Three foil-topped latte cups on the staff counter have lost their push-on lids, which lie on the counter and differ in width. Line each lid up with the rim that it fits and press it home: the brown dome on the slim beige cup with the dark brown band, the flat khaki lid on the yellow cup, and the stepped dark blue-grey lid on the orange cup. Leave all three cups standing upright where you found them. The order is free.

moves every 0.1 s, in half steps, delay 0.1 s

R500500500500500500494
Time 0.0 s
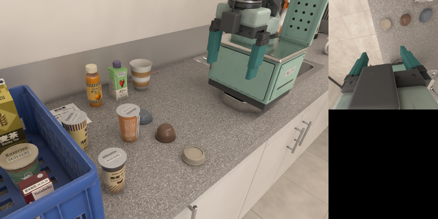C534 R538553371500600500434500575094e564441428

R496518501
R490544500
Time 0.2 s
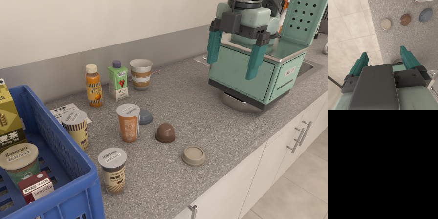C534 R538553371500600500434500575094e564441428

R482576499
R477598497
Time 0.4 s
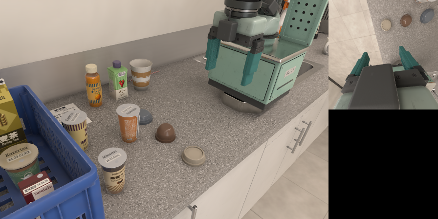C534 R536559371500600500434500575088e562443425

R473612498
R473612498
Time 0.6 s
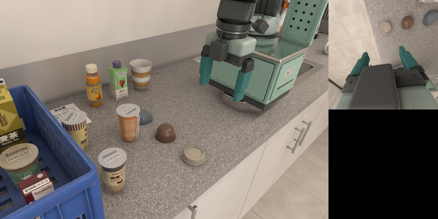C534 R534570371500600500433500575088e558447419

R473614498
R473614498
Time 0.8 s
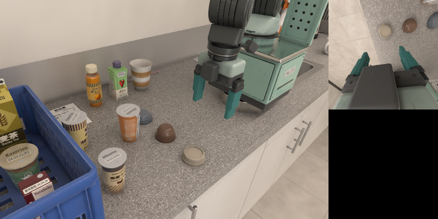C534 R531582371500600501434500575088e553452412

R475610498
R477602497
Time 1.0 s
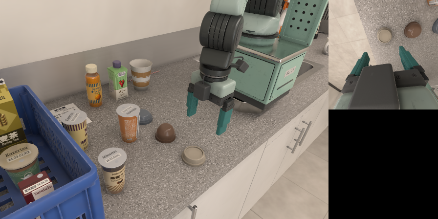C534 R528593371500600501434500575088e547460404

R481588497
R486566498
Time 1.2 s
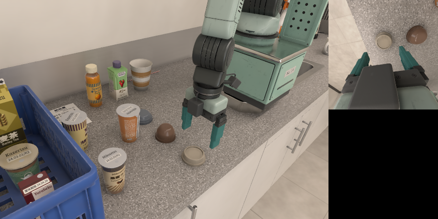C534 R526604370500600501434500575088e542468399

R492542499
R496518501
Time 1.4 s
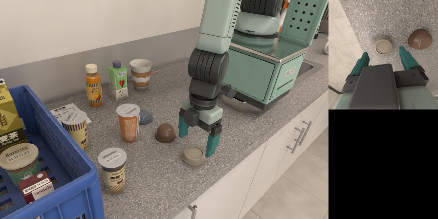C534 R525610370500600500434500575088e539474395

hold
hold
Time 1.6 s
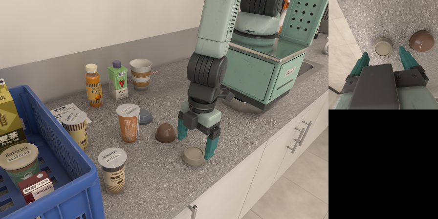C534 R525611370500600500434500575088e539476394

R500502498
R502516498
R502530498
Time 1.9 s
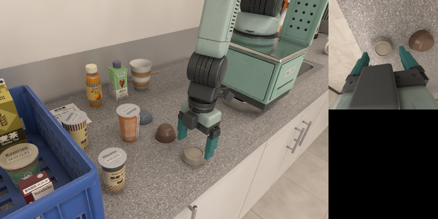C534 R525611370500600500434500575088e538476394

R502540500
R500538500
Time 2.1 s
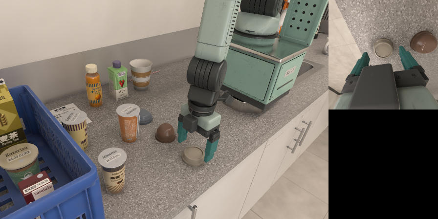C534 R525614370500600500434500575088e538478393

R500528500
R500518500
